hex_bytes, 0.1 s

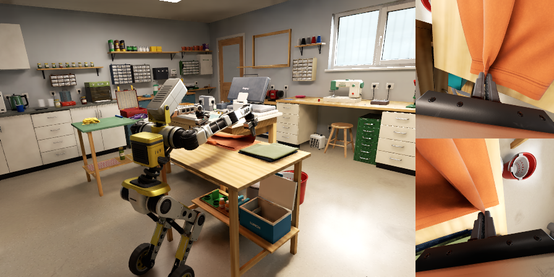R 313 475 1724, 24 95 20, 71 -31 63, 3. L -50 492 1998, 22 96 19, -74 29 -61, 4. Base. Camera 549, -1 27 96, 100 5 0

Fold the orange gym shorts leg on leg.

803814857800800800FFF8047F5833800800800FFF800800800
